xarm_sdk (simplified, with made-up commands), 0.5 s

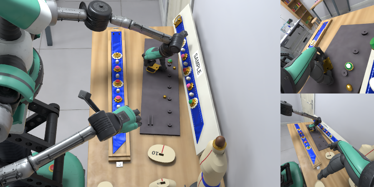R 391 -242 277, -21 37 -91, 80 60 6, 96, tips 15 -12 123, 21 106 124, 4 106 125, -13 107 122, -28 104 102. L 565 314 5, 0 0 -100, 81 -59 0, 30, tips 16 -16 107, 16 -78 107, 6 -44 74, -10 -41 66, -21 -39 59. Base. Camera 394 -1116 1305, 6 70 -71, 100 -6 2
right.set_servo_cartesian([391.0, -242.0, 276.7, 176.3, -24.7, 128.3])
right.set_gripper_position(850)
right.move_thumb(15.0, -12.1, 123.1)
right.move_index(21.1, 105.7, 124.2)
right.move_middle(4.0, 106.3, 125.3)
right.move_ring(-12.5, 106.7, 121.6)
right.move_little(-28.1, 104.4, 102.2)
left.set_servo_cartesian([565.2, 313.8, 4.6, -180.0, -0.1, 53.8])
left.set_gripper_position(268)
left.move_thumb(15.6, -15.7, 106.9)
left.move_index(15.9, -78.3, 107.4)
left.move_middle(6.5, -43.6, 74.4)
left.move_ring(-9.6, -40.7, 65.7)
left.move_little(-21.0, -38.7, 59.5)
base.move(0.0, 0.0, 0.0)

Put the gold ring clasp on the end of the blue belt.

right.set_servo_cartesian([391.2, -241.7, 276.6, 176.3, -24.7, 128.2])
right.move_thumb(14.9, -12.0, 123.1)
left.set_servo_cartesian([564.4, 314.1, 3.2, -179.9, -0.1, 53.8])
left.set_gripper_position(197)
left.move_thumb(16.7, -21.6, 106.2)
left.move_index(16.5, -72.4, 106.8)
left.move_middle(5.7, -43.6, 73.9)
left.move_ring(-9.7, -40.7, 65.9)
left.move_little(-20.7, -38.8, 59.5)
base.move(-0.2, 0.1, 0.0)
